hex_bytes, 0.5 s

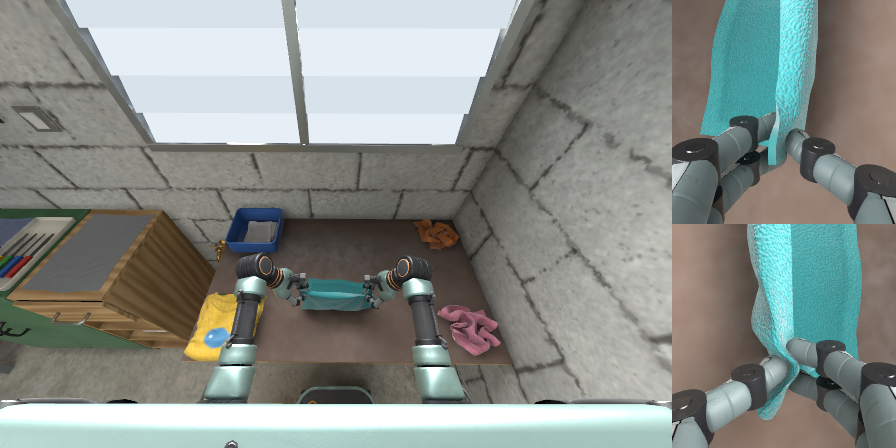R 110 742 302, -41 91 8, 2 -8 100, 0, tips 0 -7 142, 12 9 145, -12 9 144. L -110 730 303, 42 90 8, 1 8 -100, 0, tips 0 8 146, 12 -7 148, -12 -5 147. Base. Head 0 50. Camera 858, 0 77 64, 100 0 0

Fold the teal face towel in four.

7916DD8FD81C801809FFF80080080080080080080080080078A9268F57E581D7EFFFF800800800800800800800800800800800800800800
